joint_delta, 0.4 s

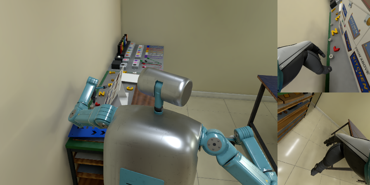R joints -22 55 29 143 52 -84 29, 333 -365 934, -10 0 -100, 100 0 -10, 96, tips 15 -12 123, 21 106 124, 4 106 125. L joints 35 53 0 82 29 -83 35, 517 597 950, -1 0 -100, -71 -70 1, 26, tips 16 -18 125, 15 -75 126, 6 -44 74. Torso joints 304. Base. Camera -673 -160 1820, 82 28 -50, 33 -94 2

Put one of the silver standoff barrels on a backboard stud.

R500503521509517490503500t500500500 L495507529530506478497501t500500500i500500500m500500500 T467 B500500500
